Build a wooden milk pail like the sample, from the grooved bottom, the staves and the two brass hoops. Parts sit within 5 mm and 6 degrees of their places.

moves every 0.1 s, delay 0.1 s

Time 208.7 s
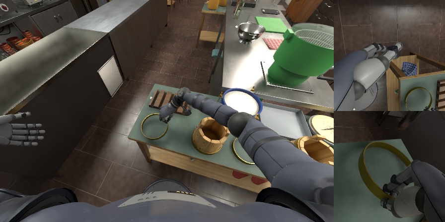C555 R499670349500600500406500467000t515538625i524549625m506550623r490543556l478542551e567598302 L384597304576545547555417491032t569412587i532370609m506361616r479369610l454389596e378594211 E500555

R500505500
R500505500
R500505499
R500505499
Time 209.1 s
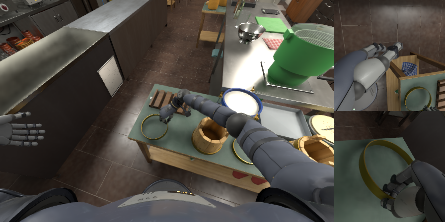C555 R499673349500600500406500467000t515538625i524549625m506550623r490543556l478542551e565599301 L384597304576545547555417491032t569412587i532370609m506361616r479369610l454389596e378594211 E500555

R501505500
R501505500
R500506500
R499506500
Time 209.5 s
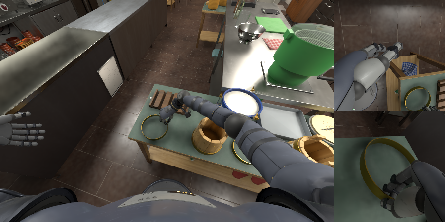C555 R499675349500600500406500467000t515538625i524549625m506550623r490543556l478542551e564599301 L384597304576545547555417491032t569412587i532370609m506361616r479369610l454389596e378594211 E500555

R500505500
R500503500
hold
hold
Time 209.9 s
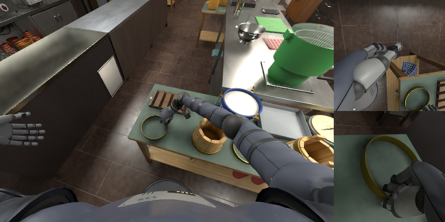C555 R499677349500600500406500467000t514538625i523549624m506550623r490543556l478542551e563600301 L384597304576545547555417491032t569412587i532370609m506361616r479369610l454389596e378594211 E500555

Rt505529487i494482490m499484489
R501500500t502514495i497491496m500492495
Rt500499500i499500500m499500500
Rt500499500i500502500m500502500
Rt500498500i501503500m499503500
